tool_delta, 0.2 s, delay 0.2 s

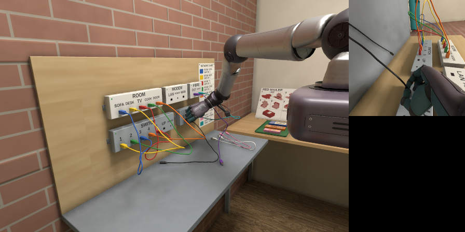R 64 294 1043, -58 67 46, -62 0 -78, 0, tips 19 38 103, 20 51 106, 7 44 67, -10 42 60, -21 41 54. Base. Camera 1278, -1 24 97, 100 4 0

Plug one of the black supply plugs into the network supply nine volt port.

R498500501500499500501t499499502i499504500m500500503r500500501l501499502 B500500500
